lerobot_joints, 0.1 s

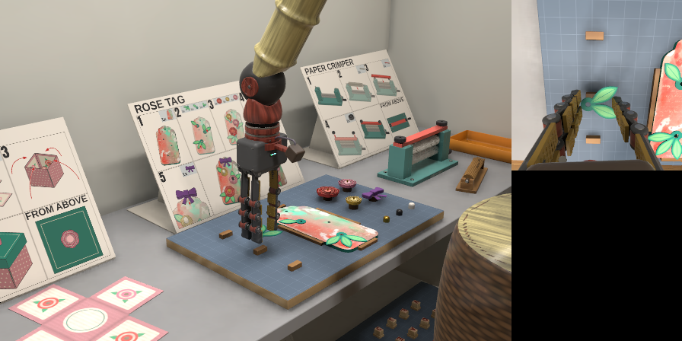R joints -14 21 33 97 1 29 7, 543 130 78, 1 1 -100, 10 -99 -1, 46. Torso joints 259. Camera -247 859 582, 70 -63 -34, -67 -74 -1
{"j1.pos": -13.8, "j2.pos": 20.5, "j3.pos": 33.2, "j4.pos": 97.0, "j5.pos": 1.0, "j6.pos": 28.6, "j7.pos": 6.9, "grip.pos": 35, "t1.pos": 259.4}

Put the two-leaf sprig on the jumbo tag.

{"j1.pos": -9.1, "j2.pos": 19.0, "j3.pos": 33.3, "j4.pos": 98.2, "j5.pos": 1.1, "j6.pos": 29.0, "j7.pos": -11.4, "grip.pos": 33, "t1.pos": 259.4}
